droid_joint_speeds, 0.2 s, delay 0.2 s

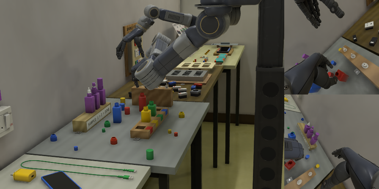R joints 58 77 -76 96 74 -68 6, 542 -220 244, 0 0 -100, 88 48 0, 96, tips 15 -12 123, 21 106 124, 4 106 125, -13 107 122, -28 104 102. L joints -4 52 -71 88 16 -89 67, 458 -113 125, 0 0 -100, -98 17 0, 17, tips 15 -24 124, 15 -70 126, 7 -43 74, -10 -41 66, -21 -39 59. Torso joints 600. Base. Camera -116 1641 576, 30 -92 -26, -95 -30 -4

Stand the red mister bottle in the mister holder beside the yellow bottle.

[0.00, 0.00, 0.00, 0.00, 0.00, 0.00, 0.00, 0.00, 0.000, 0.000, 0.000, 0.000, 0.000, 0.000, 0.000, 0.000, 0.000, 0.000, 0.000, 0.000, 0.000, 0.000, 0.000, 0.00, 0.00, 0.00, 0.00, 0.00, 0.00, 0.00, 0.82, 0.000, 0.000, 0.000, 0.000, 0.000, 0.000, 0.000, 0.000, 0.000, 0.000, 0.000, 0.000, 0.000, 0.000, 0.000, 0.000, 0.000, 0.000, 0.00]
